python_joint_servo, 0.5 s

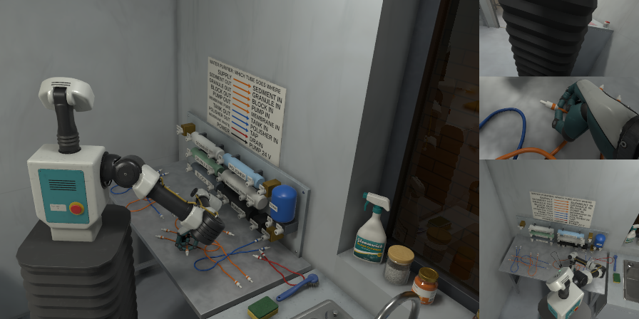R joints -16 54 107 91 -100 -73, 181 -357 827, -42 -4 -91, -10 99 0, 0, tips 18 36 105, 19 54 107, 6 43 68, -10 40 60, -21 39 55. Torso joints 397. Base. Camera -1265 -514 1970, 90 -3 -44, -1 -100 5
arm.servo_j([-0.283, 0.936, 1.863, 1.594, -1.741, -1.268])
arm.gripper.move(0.000)
arm.move_thumb(0.018, 0.036, 0.105)
arm.move_index(0.019, 0.054, 0.107)
arm.move_middle(0.006, 0.043, 0.068)
arm.move_ring(-0.010, 0.040, 0.060)
arm.move_little(-0.021, 0.039, 0.055)
torso.move(0.397)
base.move(0.000, 0.000, 0.000)

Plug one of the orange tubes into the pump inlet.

arm.servo_j([-0.326, 1.056, 1.927, 1.701, -1.667, -1.232])
arm.move_thumb(0.018, 0.040, 0.103)
arm.move_index(0.019, 0.050, 0.105)
arm.move_middle(0.006, 0.044, 0.063)
arm.move_ring(-0.010, 0.042, 0.057)
arm.move_little(-0.021, 0.040, 0.052)
